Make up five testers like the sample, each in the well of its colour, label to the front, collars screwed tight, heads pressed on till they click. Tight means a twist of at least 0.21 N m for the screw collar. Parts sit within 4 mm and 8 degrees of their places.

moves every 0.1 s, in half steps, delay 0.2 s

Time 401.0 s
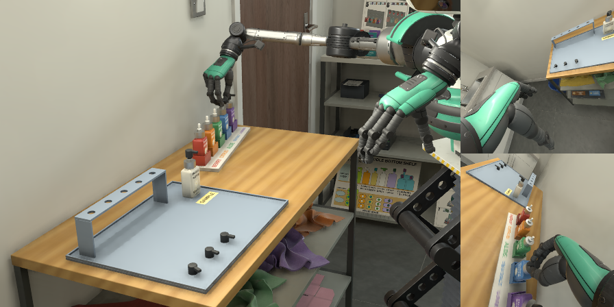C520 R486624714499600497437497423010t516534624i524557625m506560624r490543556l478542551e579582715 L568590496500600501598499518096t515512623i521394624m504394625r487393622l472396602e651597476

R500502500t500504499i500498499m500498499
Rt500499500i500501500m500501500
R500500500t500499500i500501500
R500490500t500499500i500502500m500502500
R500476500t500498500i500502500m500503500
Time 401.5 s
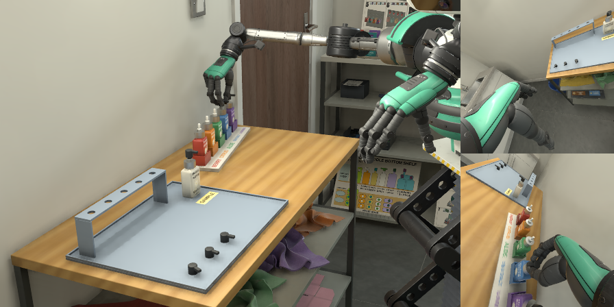C520 R486624714499600497437497423012t516532624i524559625m506561624r490543556l478542551e579582715 L568590496500600501598500518096t515512623i521394624m504394625r487393622l472396602e651597476

R500468500t500494500i500507500m500506500r500499501l500499501
R500470500t500492500i500510501m500508501r500500503l500500503
R500482500m500505501r500499505l500499503
R500494500r500497505l501498506
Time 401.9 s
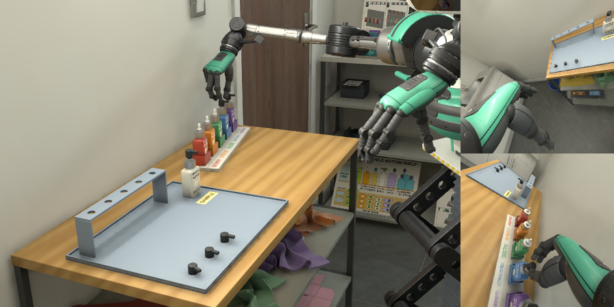C520 R486620714499600497437497423021t516529624i524563625m506566624r490543556l478542551e579581715 L568590496500600501598499518096t515512623i521394624m504394625r487393622l472396602e651597476

Rt499499500m500501500r500498505l501498503
Rr500500503l500500503
R500496498m500499500r500501503l500500502
R501486486m500499500r500500502
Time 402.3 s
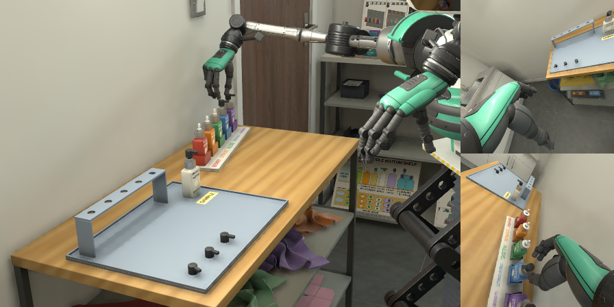C520 R486618714499600497437497423031t515524624i524570626m506570625r490540563l479540557e579580714 L568590496500600501598499518096t515512623i521394624m504394625r487393622l472396602e651597476

R502478468e511488508
R503476440r500499501l500500501
R504482413
R503498397500502500500r500500501l501499501
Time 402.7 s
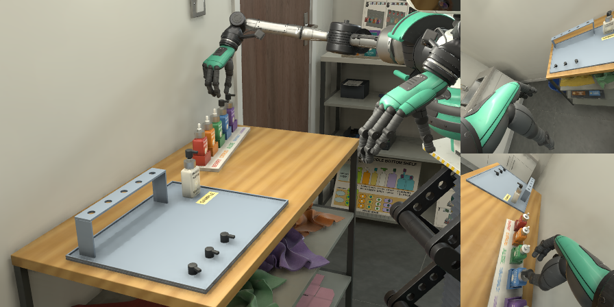C520 R486615709499600497437497423031t515524624i524570626m506569625r490541565l478540559e580579715 L568590496500600501598499518096t515512623i521394624m504394625r487393622l472396602e651597476

R502512391
R503518387
R505518387498502500500
R505518387
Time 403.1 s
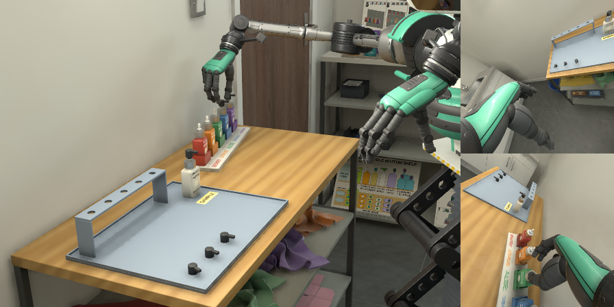C520 R487615687499600498436498423031t515524624i524570626m506569625r490540566l479539560e583580717 L568590496500600501598499518096t515512623i521394624m504394625r487393622l472396602e651597476

R504518389500502500500e484500489
R505516387e477502483
R503516387500502500500e468508476
R503518387500502500500e465510471
